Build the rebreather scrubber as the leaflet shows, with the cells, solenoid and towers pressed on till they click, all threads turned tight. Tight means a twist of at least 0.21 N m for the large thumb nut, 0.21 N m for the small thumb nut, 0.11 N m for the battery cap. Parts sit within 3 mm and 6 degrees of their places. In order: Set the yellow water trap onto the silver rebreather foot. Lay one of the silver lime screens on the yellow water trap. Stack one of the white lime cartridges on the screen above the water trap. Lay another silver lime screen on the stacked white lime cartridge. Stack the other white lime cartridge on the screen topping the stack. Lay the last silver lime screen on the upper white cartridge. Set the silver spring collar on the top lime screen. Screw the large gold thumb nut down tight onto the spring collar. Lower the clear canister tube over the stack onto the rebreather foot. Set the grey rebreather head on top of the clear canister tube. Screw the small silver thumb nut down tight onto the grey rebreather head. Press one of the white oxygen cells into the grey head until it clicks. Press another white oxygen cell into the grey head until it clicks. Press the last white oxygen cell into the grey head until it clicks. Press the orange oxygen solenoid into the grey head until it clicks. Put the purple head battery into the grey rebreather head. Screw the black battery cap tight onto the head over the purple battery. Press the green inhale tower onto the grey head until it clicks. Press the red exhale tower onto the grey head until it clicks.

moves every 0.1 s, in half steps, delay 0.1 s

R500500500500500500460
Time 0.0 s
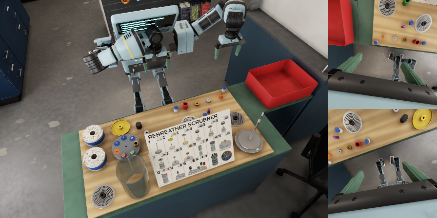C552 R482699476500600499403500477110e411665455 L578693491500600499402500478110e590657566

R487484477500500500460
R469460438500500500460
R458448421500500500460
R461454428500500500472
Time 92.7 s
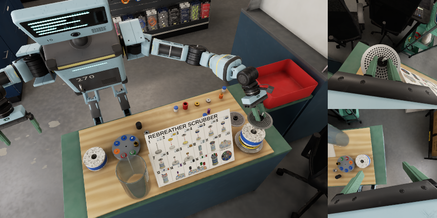C552 R351682361512596477411500455110e278657398 L607712398536576446417499444027e535682483

L500564500501500498500e500514506
L500584500e496524505
L501584503e494530498
L499576502
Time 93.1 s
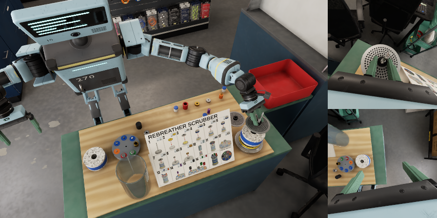C552 R351682361512596477411500455110e277657399 L607725398536576446417500444027e534687483

L499560502
L500542500
L500526500
L498514499
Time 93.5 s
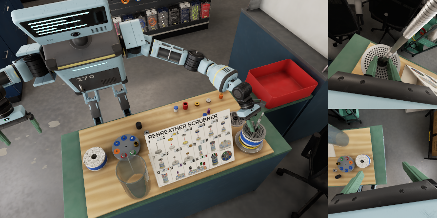C552 R351682361512596477411500455110e277657399 L607737398536576446417500444027e533691482

hold
hold
L500500500502500501519
hold
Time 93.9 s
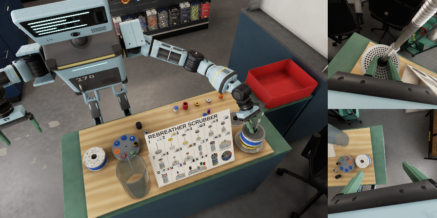C552 R351682361512596477411500455110e277657399 L607738398536576446417500444030e532691482

L502500501500500500500
hold
hold
hold
R500490500500496500496 L498466499500502500540
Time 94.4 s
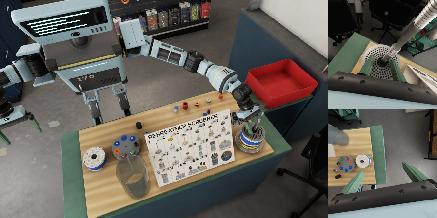C552 R351682361512596477411500455110e277657399 L607738398536576446417500444046e532691482

R502480501500494500500 L498430499502506501540
R510474503500490500500 L496398501502510501540
R517478505500486500500 L492382498503514503540
R523498507500486500500 L488372498503518503500
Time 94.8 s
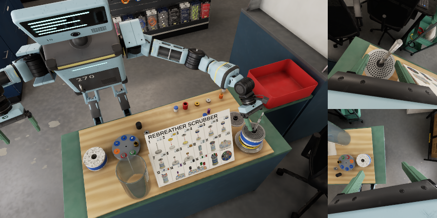C552 R353678361513596477414500450106e279655397 L606722398533577445414500449088e534684482

R525518506500486500500 L482374496506520502500
R525530506500484500500 L478374497506520502500
R523532507500482500500 L470376495505522504500
R521534507500482500500 L459378495506522502500e496432472
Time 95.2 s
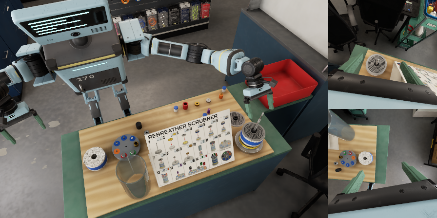C552 R358681363516596479420500440106e281657395 L602694398523579443407500462106e534672476

R519534506500480500500 L447384494506524502500
R519534506500480500500 L428396494506524502500
R519534506500480500500 L409414490506524502500
R519536506500480500500 L392446491506524502500
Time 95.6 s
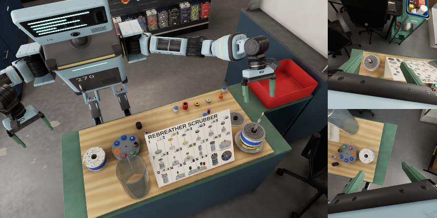C552 R363689364518597481430499429106e282660394 L588670396511582444402499480106e533662473

R519534506500478500500 L376478488506526502500
R517534505500478500500 L371508488508528501500
R517534505500478500500 L370526488508528501500e507528525
R517536507500478500500e503508497 L370534488506528502500
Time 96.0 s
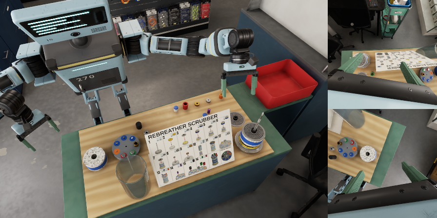C552 R367697365521597485443499418106e283663393 L561666393501585447400500500106e535667478

R515534507500478500500 L371536488506530502500
R515534505501478498500 L369536490508530502500
R516536503501480498500 L369534490508530501500
R515534505500480500500 L370534488508530501500
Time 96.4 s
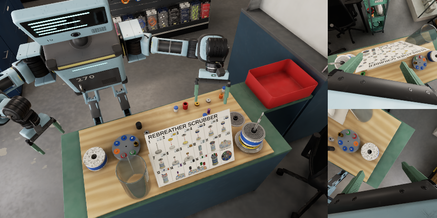C552 R370703367523597488456499410106e284665392 L537672391491587452402500518106e535671478

R517534507500478500500 L370534488506528500500
R517534505500478500500 L371536490506528500500
R515536505500478500500 L371534490507530498500e483512455
R515534505500478500500 L373532491507530498500e479506447
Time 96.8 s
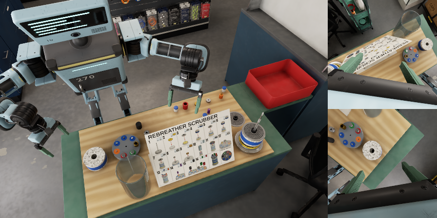C552 R374712368525597492473499404106e286669390 L505680389482590460409500542106e532676469

R515534507500478500500 L373530491507528498500
R515536507500478500500 L373532491507528498500
R513536504500478500500 L373530489505528497500
R513536504500480500500 L375532490505528497500
